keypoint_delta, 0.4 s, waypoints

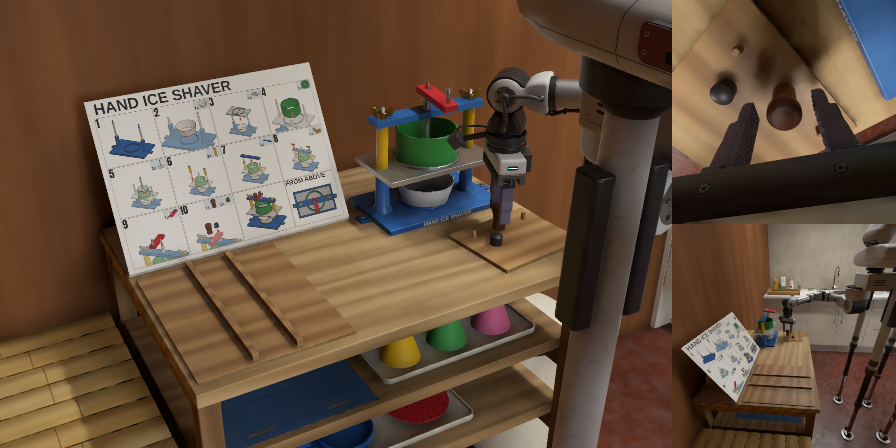R 277 695 1334, 0 100 0, -8 0 100, 50. Camera 740, -1 47 88, 100 2 0

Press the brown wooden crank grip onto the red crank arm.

R499503500499500541505500461
